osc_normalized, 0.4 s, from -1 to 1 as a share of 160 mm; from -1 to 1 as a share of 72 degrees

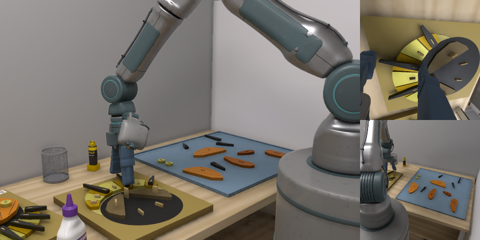R 421 387 50, -19 1 -98, -98 1 19, 88. Base. Camera -566 756 472, 86 -46 -24, -47 -88 0

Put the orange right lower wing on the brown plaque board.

[0.032, -0.280, 0.087, 0.002, -0.011, -0.077, -0.77, 0.000, 0.000, 0.000]
